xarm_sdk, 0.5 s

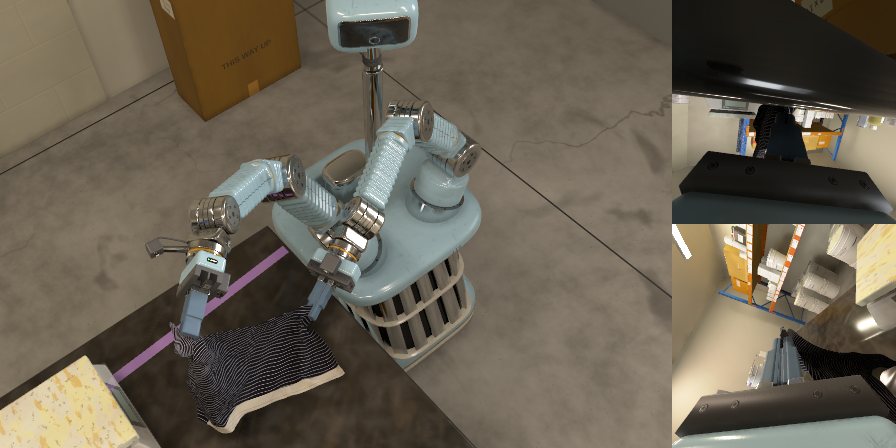R 367 -713 1180, 72 -69 -4, -39 -36 -85, 3. L 341 -472 934, 36 -90 -24, 93 37 0, 2. Camera 1017 -846 2250, -50 33 -80, 62 78 -6
right.set_servo_cartesian([367.2, -712.9, 1180.1, -92.5, -31.9, -132.6])
right.set_gripper_position(23)
left.set_servo_cartesian([341.4, -472.3, 934.4, 178.9, 75.8, 110.9])
left.set_gripper_position(17)

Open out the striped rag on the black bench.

right.set_servo_cartesian([366.6, -713.1, 1180.6, -92.5, -32.4, -132.6])
right.set_gripper_position(29)
left.set_servo_cartesian([341.5, -472.3, 934.5, 178.9, 75.9, 110.8])
left.set_gripper_position(25)
